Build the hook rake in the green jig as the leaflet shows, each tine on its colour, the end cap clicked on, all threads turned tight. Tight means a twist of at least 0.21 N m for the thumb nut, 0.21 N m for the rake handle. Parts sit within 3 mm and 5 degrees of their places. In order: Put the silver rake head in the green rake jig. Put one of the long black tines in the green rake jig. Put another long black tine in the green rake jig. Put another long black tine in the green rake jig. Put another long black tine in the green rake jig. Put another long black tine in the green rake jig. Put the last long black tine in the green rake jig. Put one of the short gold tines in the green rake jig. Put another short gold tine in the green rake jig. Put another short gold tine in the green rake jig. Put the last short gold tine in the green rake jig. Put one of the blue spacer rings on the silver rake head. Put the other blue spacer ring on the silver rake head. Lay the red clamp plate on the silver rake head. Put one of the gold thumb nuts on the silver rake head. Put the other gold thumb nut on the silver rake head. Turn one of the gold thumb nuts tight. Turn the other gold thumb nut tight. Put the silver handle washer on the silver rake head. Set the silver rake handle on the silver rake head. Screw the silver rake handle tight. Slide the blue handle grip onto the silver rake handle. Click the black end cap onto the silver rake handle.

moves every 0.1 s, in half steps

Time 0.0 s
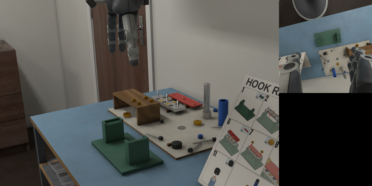C518 R487558517500600500479500598152t500408676i530590678m500590678r470590678e419459451

hold
B500500502
B500500507
B500500514
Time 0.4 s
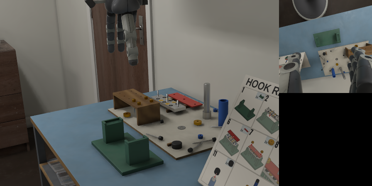C518 R485558519500600500478500597152t500408676i530590678m500590678r470590678e419459452

B500500521
B500500528
R497500501 B500500534
B500500540
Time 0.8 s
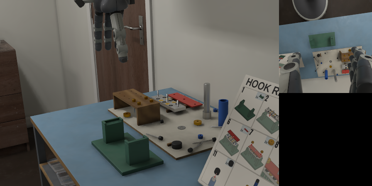C518 R477558527500600500470500595152t500408676i530590678m500590678r470590678e416459456

B500500546
B500500552
B500500557
R499500502 B500500562
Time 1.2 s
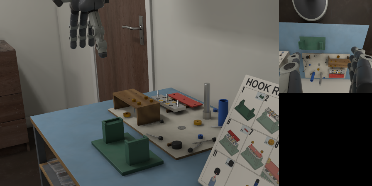C518 R455558546500600500454500589152t500408676i530590678m500590678r470590678e410459463

B500500566
B500500570
B500500574
B500500577
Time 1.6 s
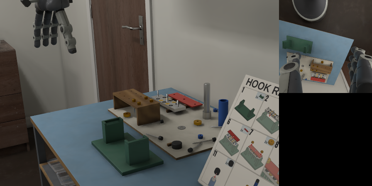C518 R425558562500600500435500576152t500408676i530590678m500590678r470590678e399459472

B500500579
B500500581
R499498498 B500500581
B500500583
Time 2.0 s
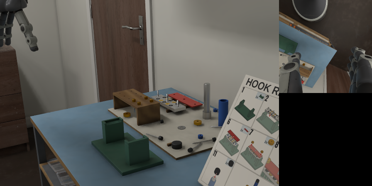C518 R392558572500600500420500560152t500408676i530590678m500590678r470590678e385459478

B500500583
R500500500 B500500582
B500500581
B500500580
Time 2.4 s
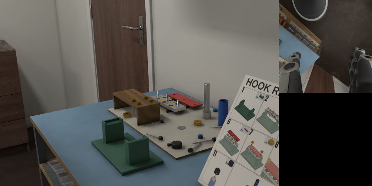C518 R353558573500600500408500538152t500408676i530590678m500590678r470590678e369459481

B500500578
B500500575
B500500572
B500500568
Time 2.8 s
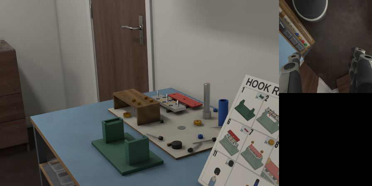C518 R313558565500600500401500513152t500408676i530590678m500590678r470590678e354459480

B500500563
B500500558
R502500500 B500500553
B500500548
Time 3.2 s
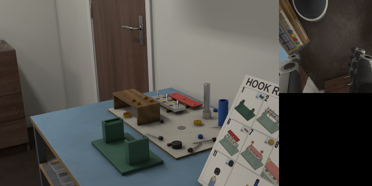C518 R288558553500600500400500496152t500408676i530590678m500590678r470590678e343459476

B500500543
R502500500 B500500537
B500500530
B500500523
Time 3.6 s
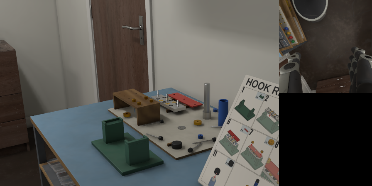C518 R276558545500600500401500486152t500408676i530590678m500590678r470590678e337459473

R501498502 B500500516
R503500503 B500500509
B501500503
R502500501 B508500500
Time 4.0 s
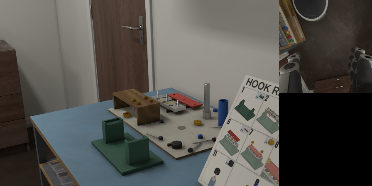C518 R272558542500600500402500483152t500408676i530590678m500590678r470590678e335459473

B519500500
B530500500
B540500499
B549500499
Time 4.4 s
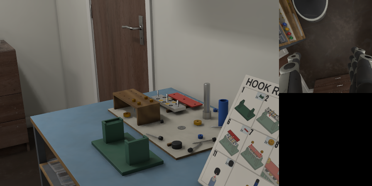C518 R269558557500600500401500483152t500408676i530590678m500590678r470590678e333459485

B556500500
B561500500
B563500500
B564500500
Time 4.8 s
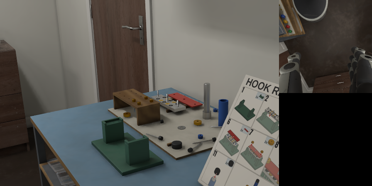C518 R265558584500600500402500483152t500408676i530590678m500590678r470590678e329459511

B563500500
B560500500
B553500500
B545500500
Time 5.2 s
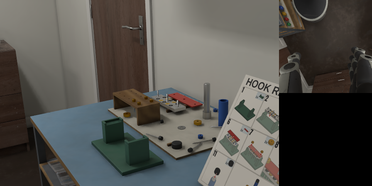C518 R260559609500600500401500483152t500408676i530590678m500590678r470590678e324459537

B536500500
B526500500
B515500500
B505500498
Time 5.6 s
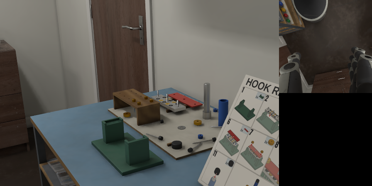C518 R259559619500600500401500483152t500408676i530590678m500590678r470590678e322459549

B499500493
B499500485
B500500476
B500500468
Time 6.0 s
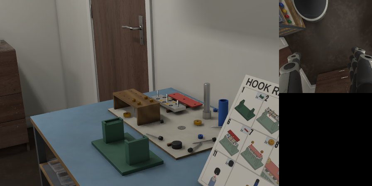C518 R266558623500600500401500488152t500408676i530590678m500590678r470590678e324459550

R502500501 B500500460
R502498500 B500500453
B499500446
B500500440
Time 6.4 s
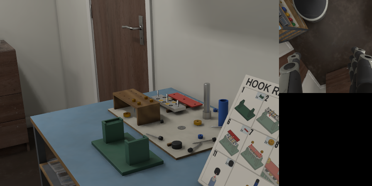C518 R287558635500600500400500503152t500408676i530590678m500590678r470590678e332459553

R502500498 B500500435
R502500500 B500500430
R502500500 B500500426
B500500424
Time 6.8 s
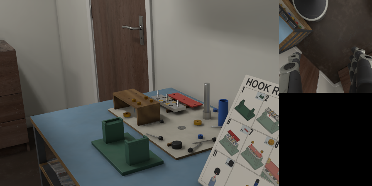C518 R319558646500600500403500525152t500408676i530590678m500590678r470590678e346459556

B500500421
B500500419
R502500500 B500500419
B500500420
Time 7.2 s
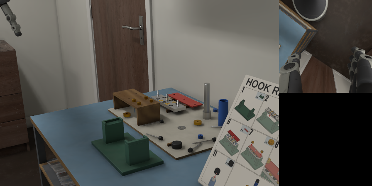C518 R353558650500600500411500545152t500408676i530590678m500590678r470590678e361459556

B500500421
B500500423
B500500426
B500500430
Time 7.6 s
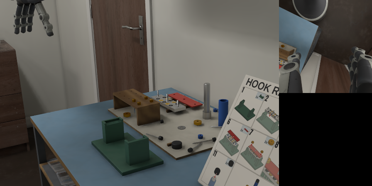C518 R394558644500600500426500567152t500408676i530590678m500590678r470590678e376459552

B500500435
B500500441
B500500447
R497498500 B500500453
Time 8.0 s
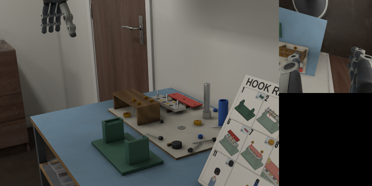C518 R417558636500600500438500578152t500408676i530590678m500590678r470590678e386459547

B500500461
B500500469
R499500501 B500500477
B500500485
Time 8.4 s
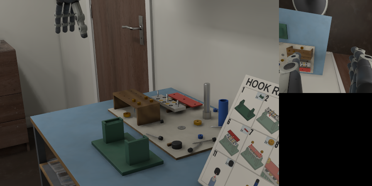C518 R431558629500600500446500584152t500408676i530590678m500590678r470590678e391459543

R497500500 B500500493
R497500500
hold
hold
hold
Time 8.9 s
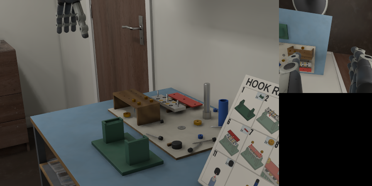C518 R432558628500600500447500585152t500408676i530590678m500590678r470590678e392459543

R504500498500514500500t500506500i500494500m500494500r500494500
R508500499500530500500t500512500i500488500m500488500r500488500
R517506498500542500500i500489500m500489500r500489500
R525512495500548500500t500510499i500490499m500490499r500490499
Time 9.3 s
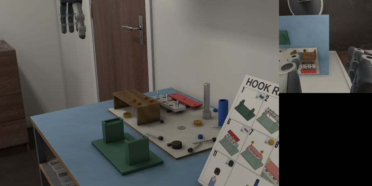C518 R434559628500600500465500594139t500418677i530579679m500579679r470579679e392460544

R528516494500552500500t500508499i500489499m500489499r500489499
R531518494500554500500t500507500i500489500m500489500r500489500
R534520494500552500500t500506500i500488500m500488500r500488500
R536522494500552500500t500507500i500487500m500487500r500487500
